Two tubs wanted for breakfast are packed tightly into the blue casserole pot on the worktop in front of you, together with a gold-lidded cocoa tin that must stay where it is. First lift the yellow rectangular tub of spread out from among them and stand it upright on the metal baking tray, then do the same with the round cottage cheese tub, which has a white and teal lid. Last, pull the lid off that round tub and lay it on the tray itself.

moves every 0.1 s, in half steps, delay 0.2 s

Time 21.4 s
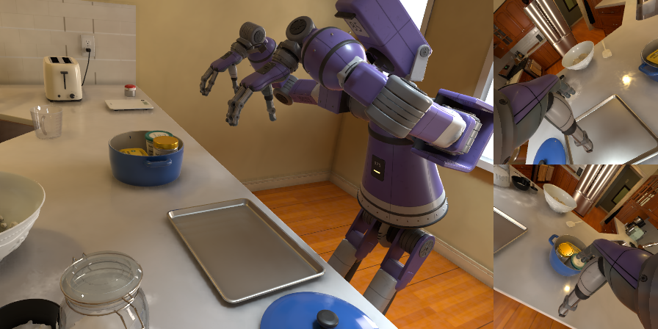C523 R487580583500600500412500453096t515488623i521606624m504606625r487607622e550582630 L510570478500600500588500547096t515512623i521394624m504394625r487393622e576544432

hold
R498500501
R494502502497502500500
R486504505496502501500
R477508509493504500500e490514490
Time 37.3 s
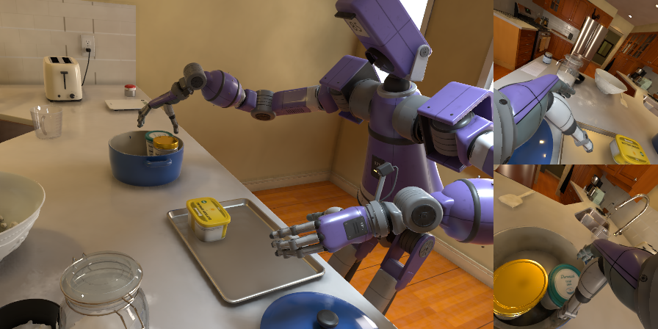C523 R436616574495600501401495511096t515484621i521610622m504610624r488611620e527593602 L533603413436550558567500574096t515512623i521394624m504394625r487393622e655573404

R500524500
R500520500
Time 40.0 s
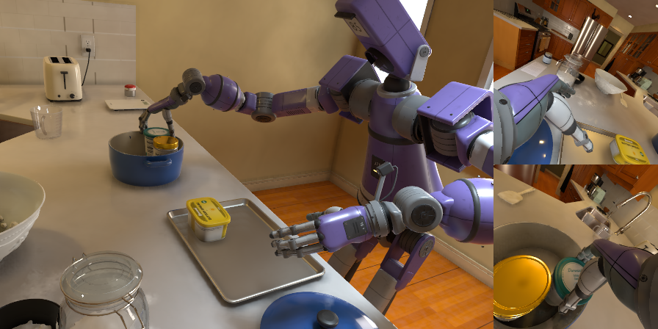C523 R435619574495600501401495511092t516491624i521599626m504598625r487593621e527595602 L533603413436550558567500574096t515512623i521394624m504394625r487393622e655573404

R500486500
R500492500
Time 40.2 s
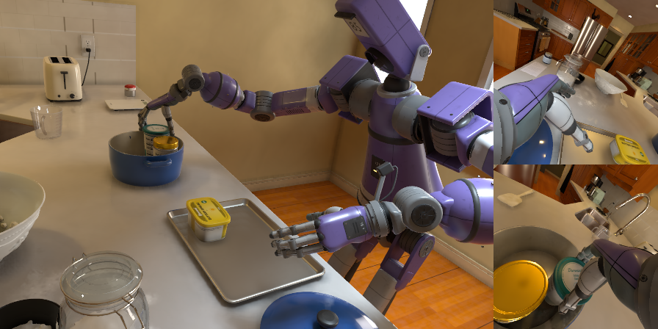C523 R434616574495600501401495511092t516491624i521599626m504598625r487593621e526594601 L533603413436550558567500574096t515512623i521394624m504394625r487393622e655573404

hold
Rt499537503
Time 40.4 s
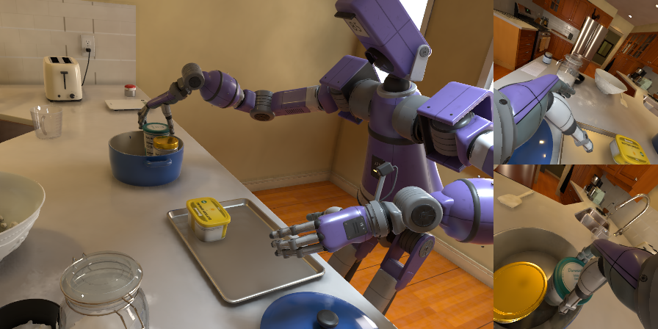C523 R434615574495600501401495511092t516491624i521599626m504598625r487593621e526593601 L533603413436550558567500574096t515512623i521394624m504394625r487393622e655573404

hold
R500482500
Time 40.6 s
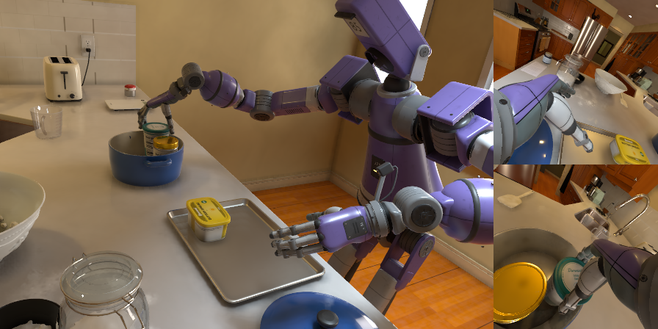C523 R434615574495600501401495511092t516491624i521599626m504598625r487593621e526593601 L533603413436550558567500574096t515512623i521394624m504394625r487393622e655573404

R500464500
R502442499
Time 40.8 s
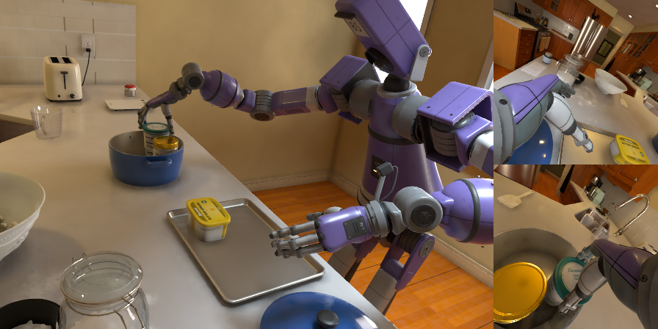C523 R434615574495600501401495511092t515491624i521599626m504598625r487593621e526593601 L533603413436550558567500574096t515512623i521394624m504394625r487393622e655573404

R502428499
R500412500
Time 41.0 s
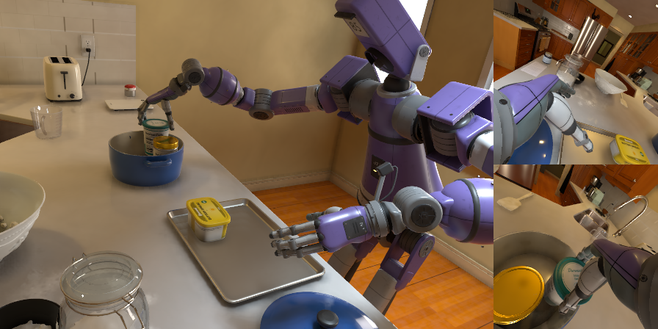C523 R434610574495600501401495511092t515491624i521599626m504598625r487593621e525592600 L533603413436550558567500574096t515512623i521394624m504394625r487393622e655573404

R502404499
R510408480500496500500
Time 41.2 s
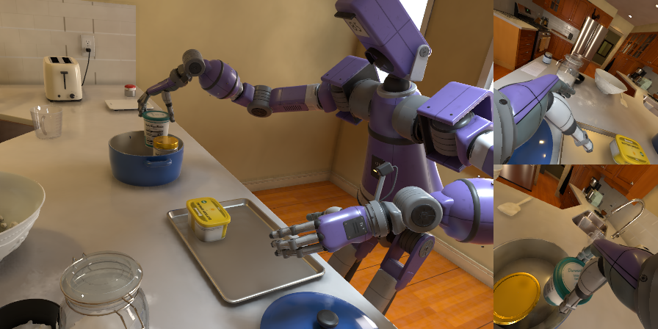C523 R434602574495600500401495511092t515491624i521599626m504598625r487593621e523589599 L533603413436550558567500574096t515512623i521394624m504394625r487393622e655573404

R522420459500490500500t498537503
R533450436500484500500e492488486
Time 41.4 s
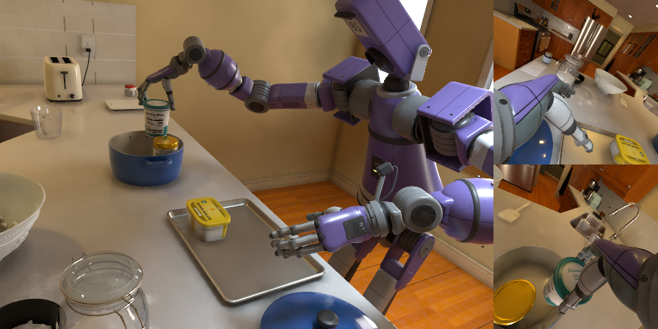C523 R434592574495600500401495511092t515491624i521599626m504598625r487593621e521584597 L533603413436550558567500574096t515512623i521394624m504394625r487393622e655573404

R543482416501480502500e496504488
R547502409500478500500e497516485
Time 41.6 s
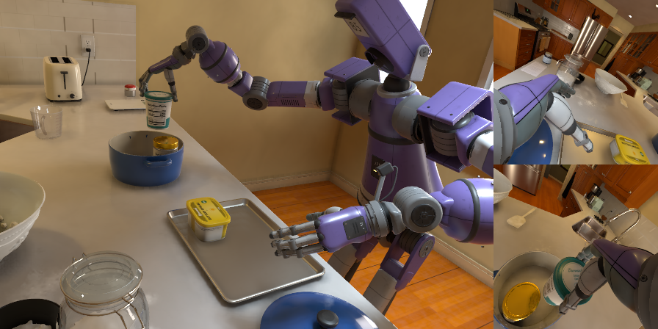C523 R437584568494600500400494506092t515491624i521599626m504598625r487593621e519581595 L533603413436550558567500574096t515512623i521394624m504394625r487393622e655573404

R547506406499478498500e495518479
R547506406499478498500e493518470
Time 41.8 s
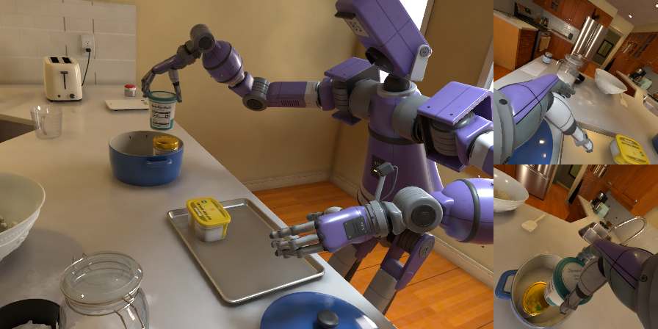C523 R442584558494600500400494498092t514491624i521599626m504599625r487593621e518581594 L533603413436550558567500574096t515512623i521394624m504394625r487393622e655573404

R547504409500478500500e495514469
R549506407500478500500t501536503i500480502e494514468
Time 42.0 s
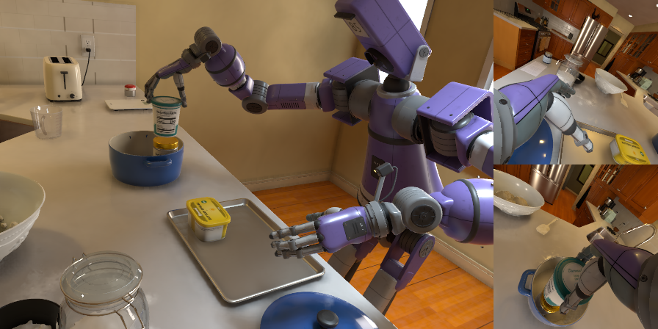C523 R447585548494600500401494490092t514491624i521599626m504599625r487593621e518584592 L533603413436550558567500574096t515512623i521394624m504394625r487393622e655574404

R549508407500478497500e492514462
R547506409499478498500e491512457
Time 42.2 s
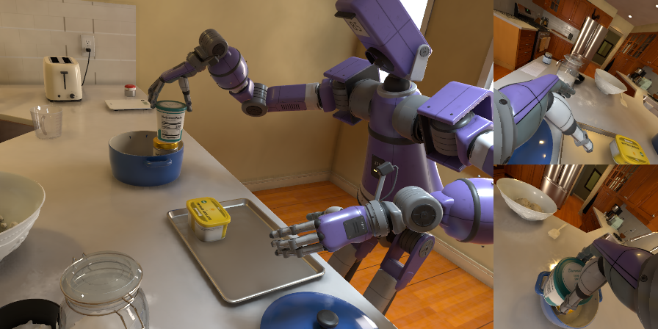C523 R453585538494600499402494481092t514491624i521599626m504599625r487593621e517585588 L533603413436550558567500574096t515512623i521394624m504394625r487393622e655573404

R547504406500480500500e493510453
R547506409500482500500e493510450
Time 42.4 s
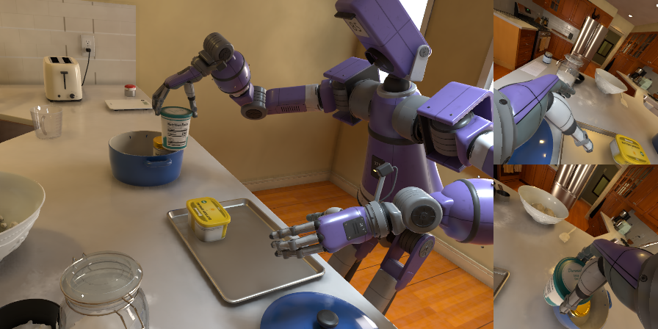C523 R458587527495600499404495473092t514491624i521599626m504599625r487593621e517587584 L533603413436550558567500574096t515512623i521394624m504394625r487393622e655574404

R547506406500482500500e494508448
R547510409499484498500
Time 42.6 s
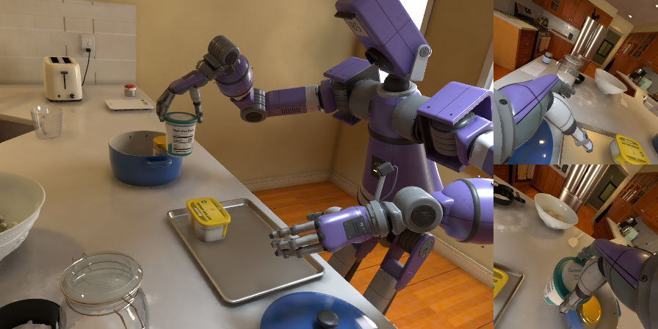C523 R463588517495600499406494466092t515491624i521599626m504599625r487593621e516588579 L533603413436550558567500574096t515512623i521394624m504394625r487393622e655573404

R549508407499484498500
R547508409500486500500
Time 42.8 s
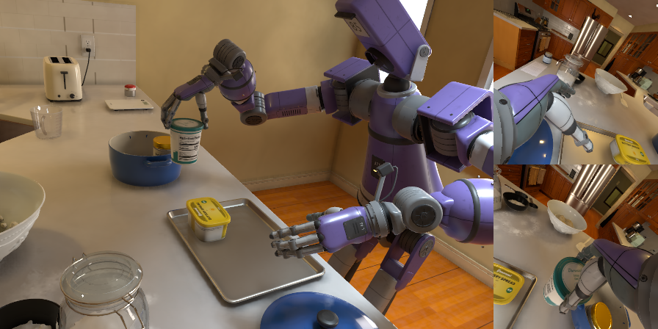C523 R468589507495600498408495460092t515491624i521599626m504599625r487593621e515589573 L533603413436550558567500574096t515512623i521394624m504394625r487393622e655573404

R549508407500486500500
R549510407500484500500
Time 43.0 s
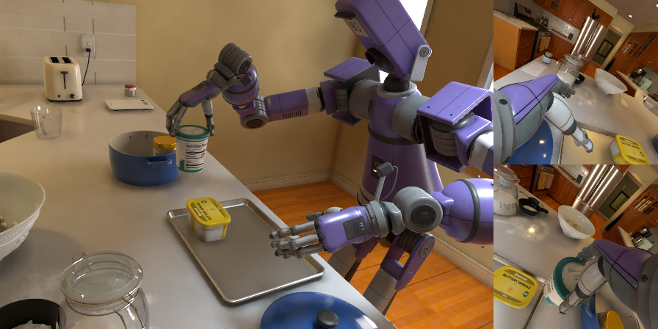C523 R474590497495600498411495455092t515491624i521599626m504599625r487593621e515590567 L533603413436550558567500574096t515512623i521394624m504394625r487393622e655573404

R547510409498484501500
R549508407498486501500
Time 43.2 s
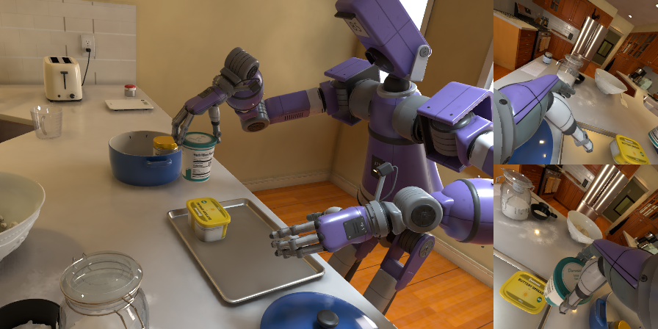C523 R479592487496600498414495450092t515491624i521599626m504599625r487593621e515591560 L533603413436550558567500574096t515512623i521394624m504394625r487393622e655573404

R549508407500486500500
R547508409500484500500e512490439
